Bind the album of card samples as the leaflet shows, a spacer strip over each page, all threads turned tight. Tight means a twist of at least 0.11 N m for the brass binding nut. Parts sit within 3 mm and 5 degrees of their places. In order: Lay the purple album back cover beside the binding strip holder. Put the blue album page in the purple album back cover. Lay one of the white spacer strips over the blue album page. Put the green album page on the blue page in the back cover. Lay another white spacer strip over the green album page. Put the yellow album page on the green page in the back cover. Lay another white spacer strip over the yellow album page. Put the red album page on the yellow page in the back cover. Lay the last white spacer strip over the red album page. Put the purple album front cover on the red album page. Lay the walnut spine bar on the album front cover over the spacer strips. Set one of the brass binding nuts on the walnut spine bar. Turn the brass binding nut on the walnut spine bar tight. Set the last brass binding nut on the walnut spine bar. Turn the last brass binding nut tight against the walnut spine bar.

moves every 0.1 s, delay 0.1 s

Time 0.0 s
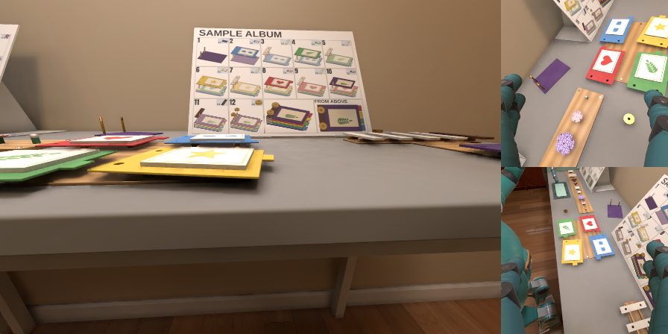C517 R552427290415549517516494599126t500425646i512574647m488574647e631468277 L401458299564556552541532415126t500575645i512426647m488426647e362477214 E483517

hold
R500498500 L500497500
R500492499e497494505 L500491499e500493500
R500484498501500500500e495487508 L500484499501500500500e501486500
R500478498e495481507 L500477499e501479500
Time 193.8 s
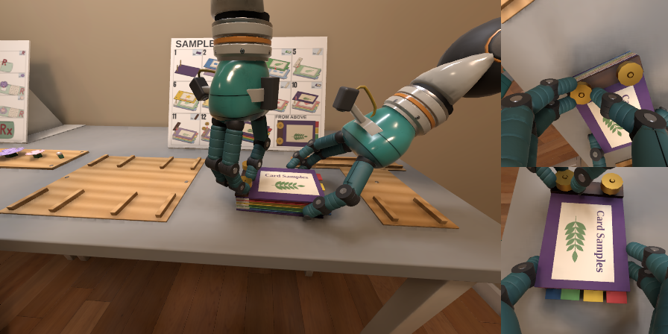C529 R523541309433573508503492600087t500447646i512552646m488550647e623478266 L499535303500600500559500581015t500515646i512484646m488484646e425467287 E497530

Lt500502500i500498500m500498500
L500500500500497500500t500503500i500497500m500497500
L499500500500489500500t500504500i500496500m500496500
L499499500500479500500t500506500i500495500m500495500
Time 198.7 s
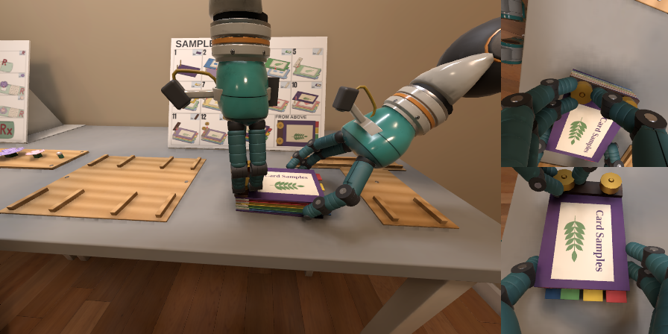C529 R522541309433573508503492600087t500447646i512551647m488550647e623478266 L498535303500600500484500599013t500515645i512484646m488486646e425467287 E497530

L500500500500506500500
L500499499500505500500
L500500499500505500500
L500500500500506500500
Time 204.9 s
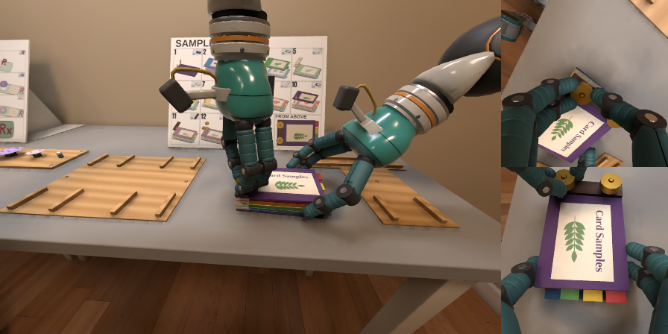C529 R522540309433573508503492600087t500447646i512551647m488550647e623478266 L498535303500600500453500588013t500515645i512485646m488485646e425467287 E497530

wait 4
Lt500487495i500510497m500508497
Lt500497499i500502499m500502499
L500499500t500501500i500499500m500499500
Lt500502500i500498500m500498500
Lt500503500i500497500m500497500
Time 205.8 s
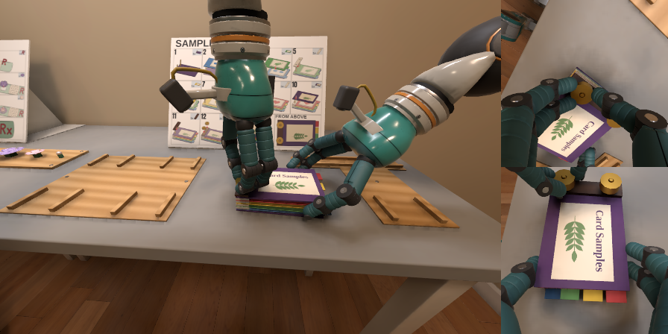C529 R523540309433573508503492600087t500447646i512551646m488550647e623478266 L498535303500600500451500587017t500517646i512484646m488483646e425467287 E497530

Lt500506500i500495500m500495500
Lt500508499i500492500m500491500
Lt500506500i500494500m500493500
Lm500497500
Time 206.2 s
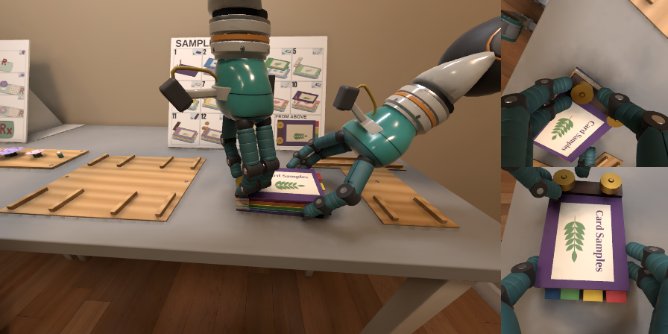C529 R522540309433573508503492600087t500447646i512551646m488550647e623478266 L498535303500600500452500587029t500524645i512478646m488477646e425467287 E497530

hold
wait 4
L500497500
L500491500500499500500
L500487501500497500500
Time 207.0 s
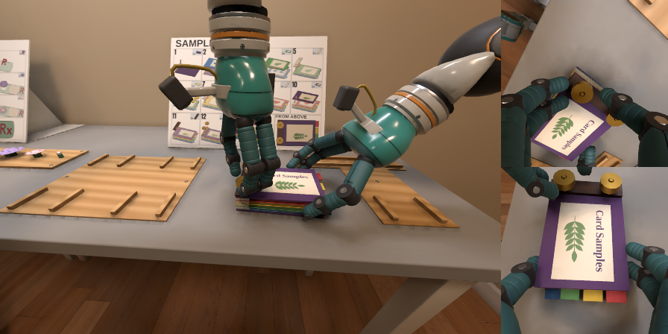C529 R522540309433573508503492600087t500447646i512551646m488550647e623478266 L498533303500600500451500587033t500525646i512475646m488476646e425466287 E497530

L500486504500490500500
L501488507500482500500
L501494510500473500500
L501499511500466500500
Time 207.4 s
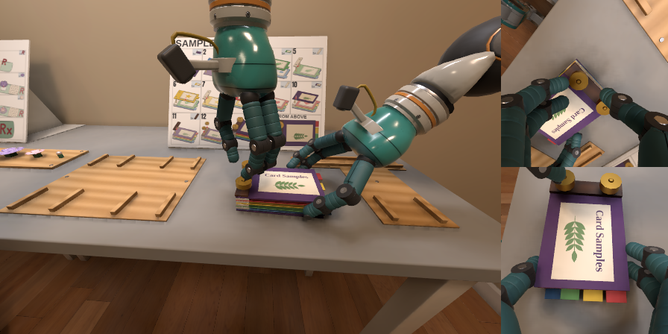C529 R523540309433573508503492600087t500447646i512551646m488550647e623478266 L498528306500600500430500571033t500525646i512475646m488476646e426464288 E497530

L501500512500463500500e504498501
L502500512500462500500e505497501
L502500512500461500500e505498501
L501500511500462500500
